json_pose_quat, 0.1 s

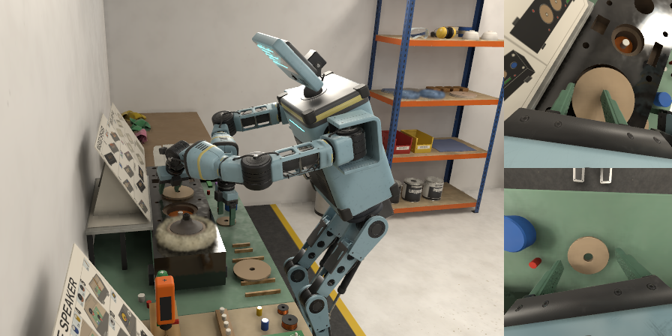R 420 -23 25, -1 0 -100, -26 97 0, 96. L 640 -27 155, 15 -51 -85, -96 -27 -1, 50. Base. Camera 731 1609 835, -23 -91 -34, -97 23 3
{"right": {"position": [0.420, -0.023, 0.025], "rotation": [0.003, 0.131, -0.991, 0.000], "gripper": 0.096}, "left": {"position": [0.640, -0.027, 0.155], "rotation": [0.163, 0.763, -0.583, 0.225], "gripper": 0.050}, "base": [0.000, 0.000, 0.000]}

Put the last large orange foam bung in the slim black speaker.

{"right": {"position": [0.420, -0.023, 0.019], "rotation": [0.003, 0.131, -0.991, -0.001]}, "left": {"position": [0.642, -0.036, 0.152], "rotation": [0.163, 0.764, -0.583, 0.226], "gripper": 0.042}}
